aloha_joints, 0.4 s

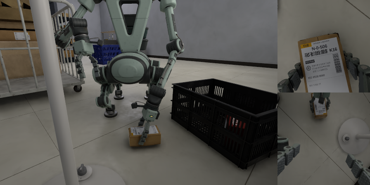R joints 14 37 -34 117 41 -87 -37, 461 -148 335, 19 20 -96, 97 -19 16, 116. L joints 20 12 -42 50 47 -50 -66, 486 78 42, 6 -34 -94, -98 -18 0, 86. Torso joints 19. Camera 1146 105 487, -95 -4 -31, -4 100 -1
[0.346, 0.209, -0.738, 0.873, 0.814, -0.871, -1.160, 0.74, 0.242, 0.653, -0.591, 2.041, 0.710, -1.520, -0.638, 1.00, 0.019]

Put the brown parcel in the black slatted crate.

[0.269, 0.374, -0.715, 1.323, 0.756, -1.088, -0.923, 0.67, 0.242, 0.653, -0.591, 2.041, 0.710, -1.520, -0.638, 1.00, 0.020]
